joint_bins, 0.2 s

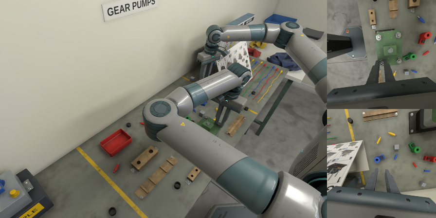R joints 103 45 -103 89 -81 86 59, 663 -323 171, 0 0 -100, 29 96 0, 27. L joints 89 5 -84 113 92 -96 -159, 431 -88 158, 0 0 -100, 100 4 0, 16. Torso joints 719. Base. Camera 271 525 777, 45 -56 -69, -76 -65 4

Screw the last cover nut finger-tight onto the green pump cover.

128 128 128 128 128 128 128 53 128 128 129 127 129 128 124 0 128 128 128 128
